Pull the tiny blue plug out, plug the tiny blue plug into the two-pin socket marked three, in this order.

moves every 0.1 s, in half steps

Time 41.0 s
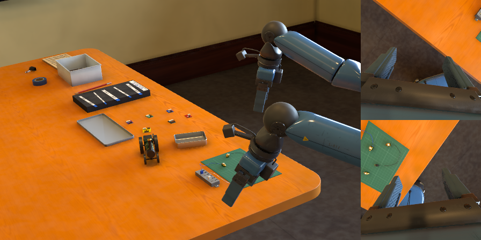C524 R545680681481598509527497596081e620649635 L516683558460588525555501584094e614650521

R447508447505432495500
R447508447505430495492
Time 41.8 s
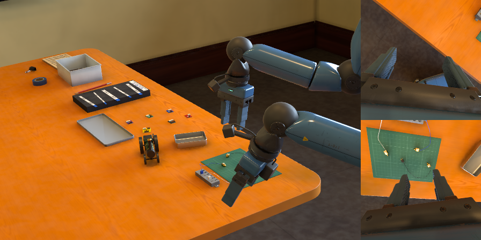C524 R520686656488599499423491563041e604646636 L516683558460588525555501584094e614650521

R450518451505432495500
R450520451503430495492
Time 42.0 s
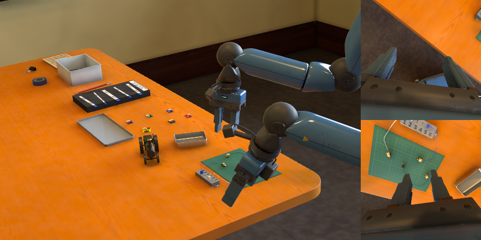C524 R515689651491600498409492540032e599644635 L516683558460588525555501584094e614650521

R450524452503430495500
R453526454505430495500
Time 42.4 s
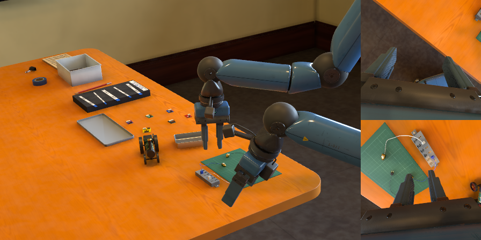C524 R505694642496600497400496493031e587639633 L516683558460588525555501584094e614650521

R463536466505442495500
R472532473504452497500
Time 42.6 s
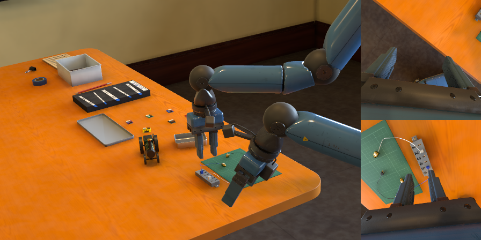C524 R501698638499600499405499470031e581635632 L516683558460588525555501584094e614650521

R483526483502462500500
R490520490502474500500
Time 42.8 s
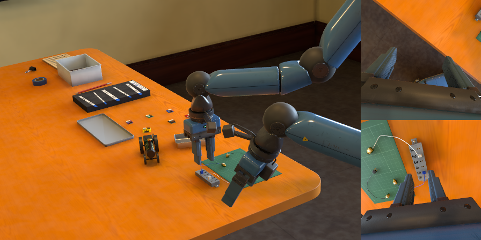C524 R499702635500600500411500454031e578633631 L516683558460588526555501584094e614650521

R495510497502488500500
R498502498500496500500
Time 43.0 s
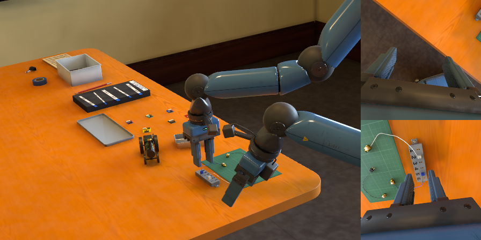C524 R498703635500600500413500451031e577632630 L516683558460588526555501584094e614650521

hold
hold
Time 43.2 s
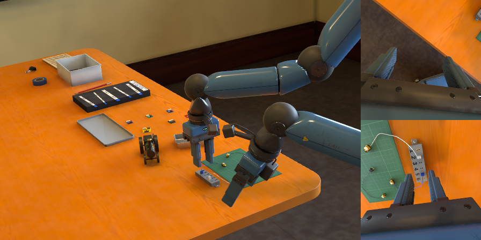C524 R498703635500600500413500450031e577632630 L516683558460588526555501584094e614650521

R495512507500502500486
R490524512
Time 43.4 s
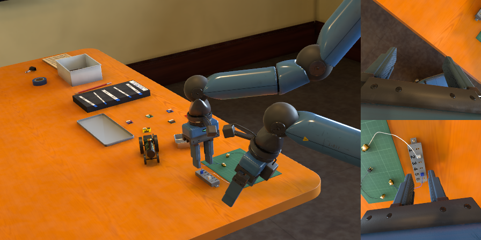C524 R497705636500600500413500451031e576632631 L516683558460588526555501584094e614650521

R490530512
R494530509
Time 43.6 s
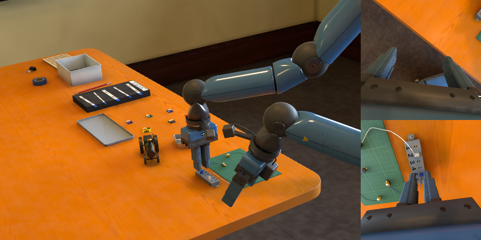C524 R496709637500600500413500451017e574630631 L516683558460588526555501584094e614650521

R497524507
R497516505
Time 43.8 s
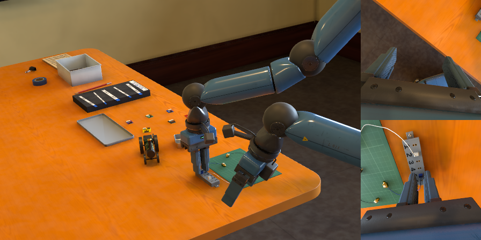C524 R496711638500600500413500451017e572628632 L516683558460588526555501584094e614650521

hold
hold
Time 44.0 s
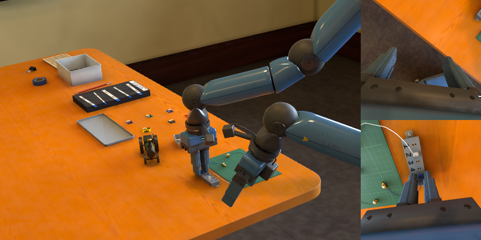C524 R496712638500600500413500451017e571628632 L516683558460588526555501584094e614650521

R500500500500500500483
hold
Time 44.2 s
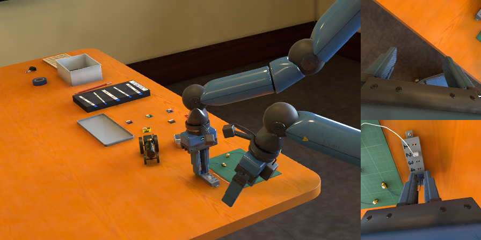C524 R496712638500600500413500451017e571628632 L516683558460588526555501584094e614650521

hold
hold
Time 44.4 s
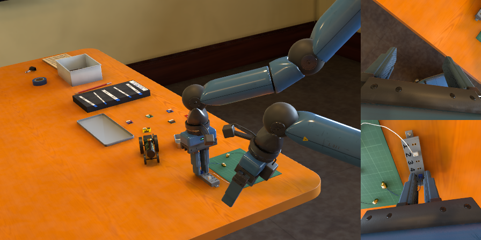C524 R496712638500600500413500451012e571628632 L516683558460588526555501584094e614650521

hold
hold
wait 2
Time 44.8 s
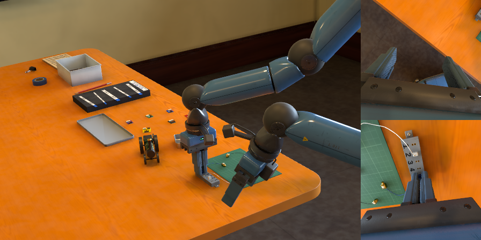C524 R496712638500600500413500451007e571628632 L516683558460588526555501584094e614650521

R502496500
R502492500
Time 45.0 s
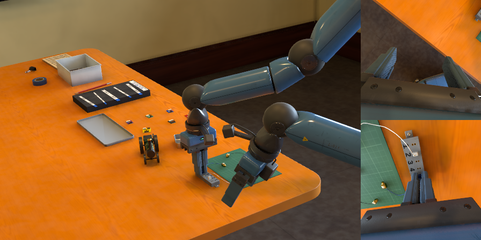C524 R496712638500600500413500451007e572628632 L516684558460588526555501584094e614650521

R502488500
R502484500
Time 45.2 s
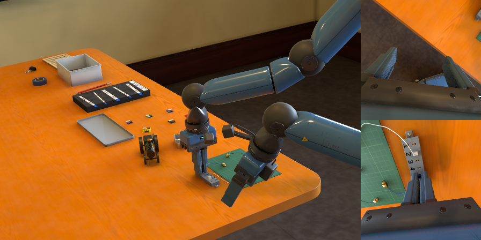C524 R496711638500600500413500451007e572628632 L516684558460588526555501584094e614650521

R505484493
R509488484
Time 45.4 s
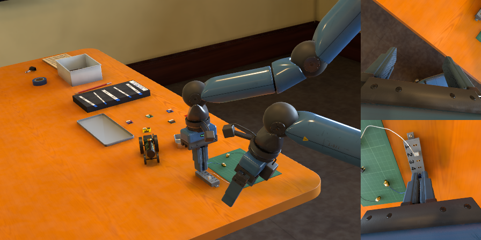C524 R496709637500600500413500451007e573629632 L516683558460588526555501584094e614650521

R512496477
R514500475
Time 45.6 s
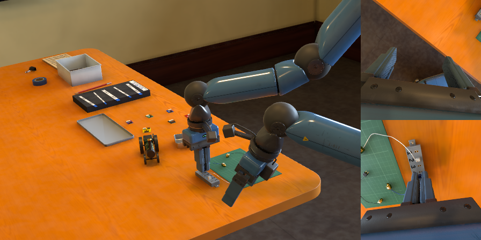C524 R498708634500600500413500451007e575631630 L516683558460588526555501584094e614650521

R510506480
R506508489
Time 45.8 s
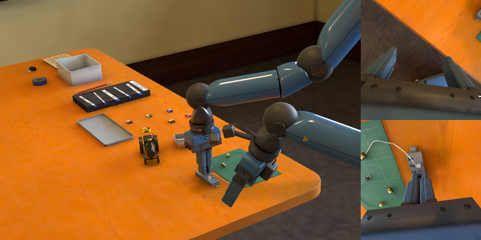C524 R499709632500600500413500451007e577632629 L516683558460588526555501584094e614650521

R503504495
hold
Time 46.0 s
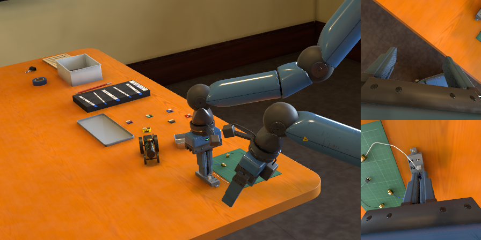C524 R499710632500600500413500451007e577632629 L516683558460588526555501584094e614650521

R500500500
hold
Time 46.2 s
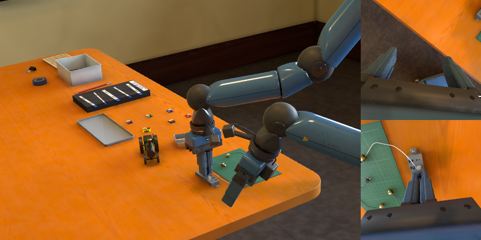C524 R499710632500600500413500451007e577632629 L516683558460588526555501584094e614650521

hold
R500502500
R500504500
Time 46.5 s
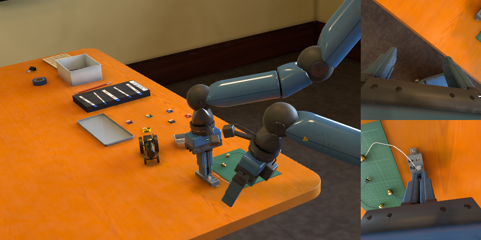C524 R499710632500600500413500451007e577632629 L516683558460588526555501584094e614650521

R500506500
R502506500
